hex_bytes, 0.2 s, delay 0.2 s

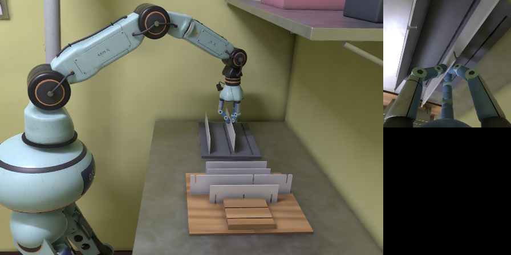R 166 509 1290, 2 100 0, 100 -2 1, 0, tips 0 -9 145, 5 4 145, -5 4 145. Base. Camera 596, 1 39 92, 100 -2 0

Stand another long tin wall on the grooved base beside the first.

80F7CA8387F9819800B9A800800800800800800800800800800800800
